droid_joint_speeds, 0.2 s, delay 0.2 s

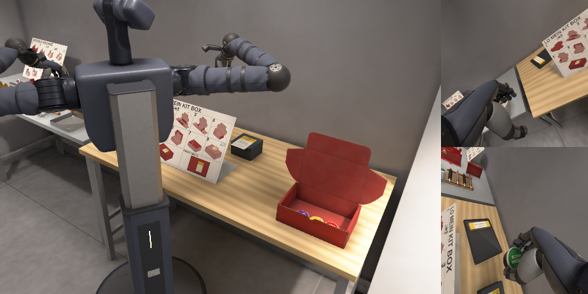R joints 80 132 -62 138 96 -59 22, 293 -453 1182, 8 -1 -100, 98 -16 8, 41, tips 15 16 124, 21 69 126, 4 75 125, -13 68 122, -28 68 109. L joints 61 75 -38 129 98 -71 3, 418 223 1177, 6 -7 -100, -64 76 -10, 66, tips 15 -6 124, 21 -87 125, 4 -87 125, -12 -88 122, -28 -90 109. Torso joints 769. Base. Camera -1113 143 1696, 80 -34 -50, -38 -92 2

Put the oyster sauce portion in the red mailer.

[0.00, 0.00, 0.01, 0.00, 0.00, 0.00, 0.01, 0.73, 0.000, 0.000, 0.000, 0.000, 0.000, 0.000, 0.000, 0.000, 0.000, 0.000, 0.000, 0.000, 0.000, 0.000, 0.000, 0.01, -0.02, -0.01, 0.00, -0.02, -0.01, 0.01, 0.31, 0.000, 0.000, 0.000, 0.000, 0.000, 0.000, 0.000, 0.000, 0.000, 0.000, 0.000, 0.000, 0.000, 0.000, 0.000, 0.000, 0.000, 0.000, -0.38]
